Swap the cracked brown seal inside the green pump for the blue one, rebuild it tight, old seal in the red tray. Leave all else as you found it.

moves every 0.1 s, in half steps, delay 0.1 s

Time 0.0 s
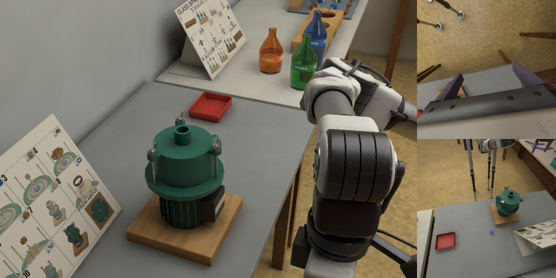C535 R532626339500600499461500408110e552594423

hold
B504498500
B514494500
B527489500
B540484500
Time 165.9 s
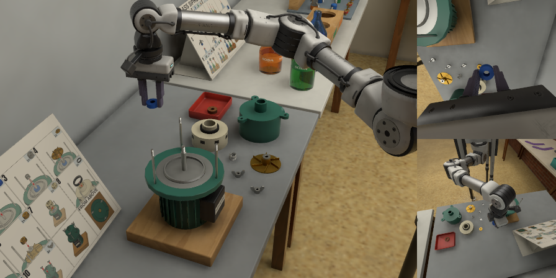C535 R462649511499600500404499526030e549612525

R538458414500514500500
R542478406499514498500
R543492400499512498500
R544500399498510501500
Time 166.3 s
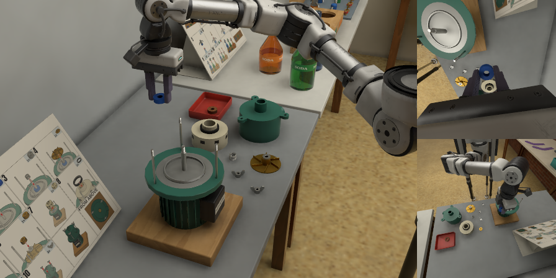C535 R470639494499600500407499536030e552605524

R546502398498510501500
R544502402499510498500
R537512412499510498500
R530526430497508500500
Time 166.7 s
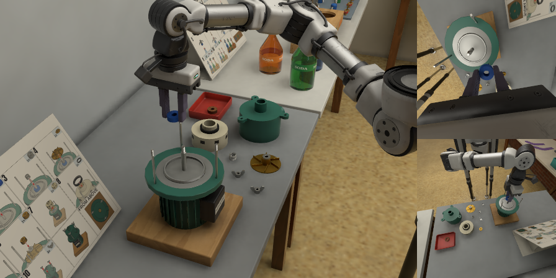C535 R479639472499600501410499543030e551602523

R518536461
R505536486
R499524498500500500500
R500508500
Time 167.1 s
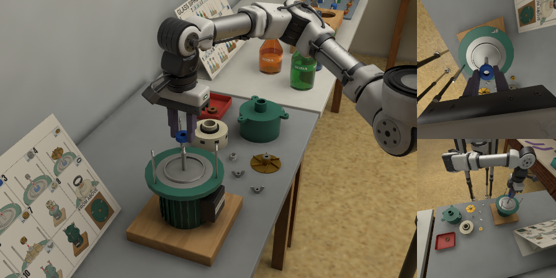C535 R483646463499600500411499547030e550604522

hold
hold
R500510500
R500522500
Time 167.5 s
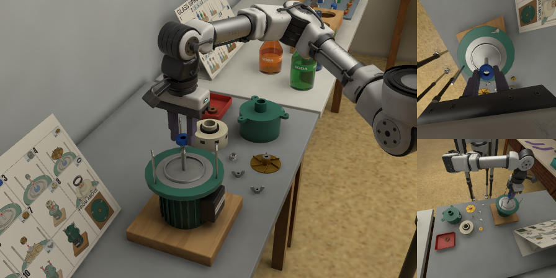C535 R483647463499600500411499546030e550604522

R498528501
R498526501500498500500
R500518500500482500500
R502510499500468500500
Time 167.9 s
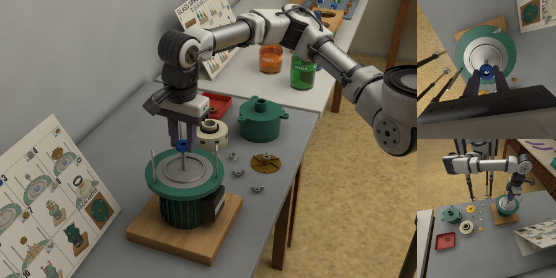C535 R483652463499600500411499546030e550607523

R500506500500460500500
R499506498500458500500
R499506498500458500505
R500506500500460500500
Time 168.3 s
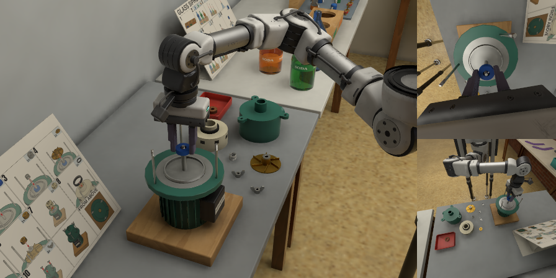C535 R483654463499600500402499520032e549610524

R501508502500460500505e494524502
R500510500500462500500e493522500
R500506500500476500500
hold
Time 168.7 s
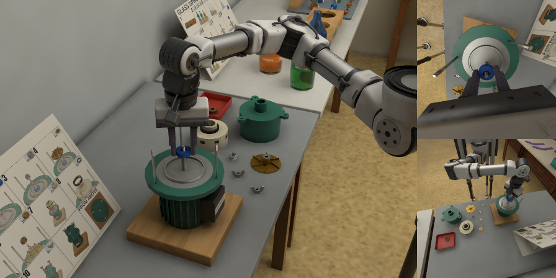C535 R483655463499600499400499491032e548614524

R500500500500500500505
hold
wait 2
R500510500
R500524500
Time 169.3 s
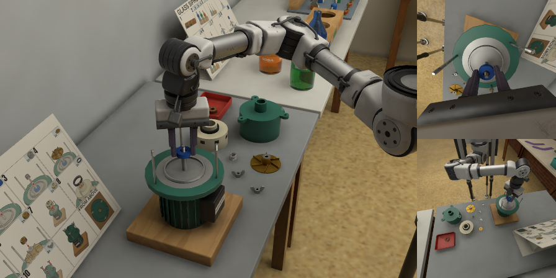C535 R483655463499600499401499487033e548614524

R500536500
R500540500
R502534499
R502526499
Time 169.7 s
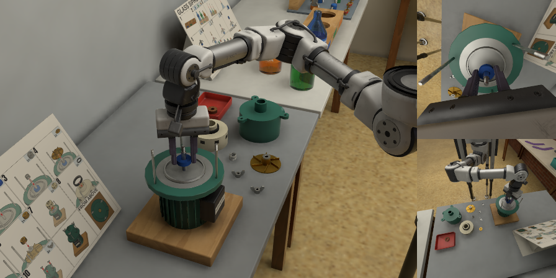C535 R483662463499600499401499488033e548617525

R500518500
R500514500
R500508500
hold
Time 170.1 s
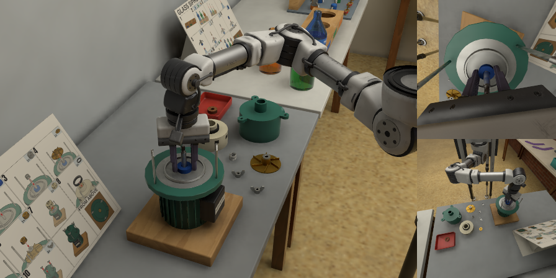C535 R483666463499600499401499488033e548619525

hold
R500500500500500500490
R500500500500500500521
hold
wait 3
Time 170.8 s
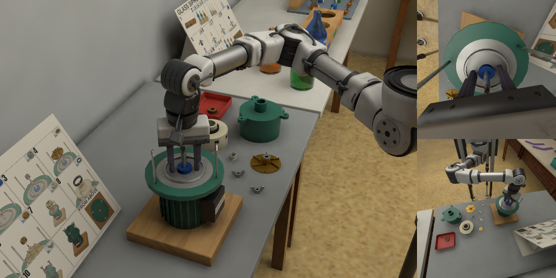C535 R483667463499600499401499488053e548619525

hold
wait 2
R500482500
R500460500
R498432501
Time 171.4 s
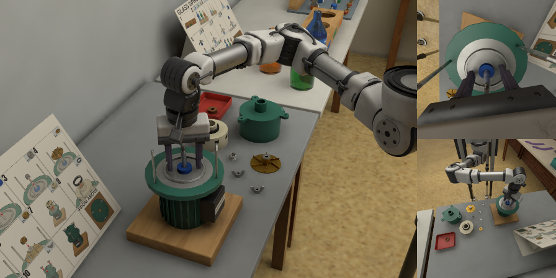C535 R483664463499600499401499488054e548619525

R500412503
R504400509
R510406523500500500490
R525440554e552452516
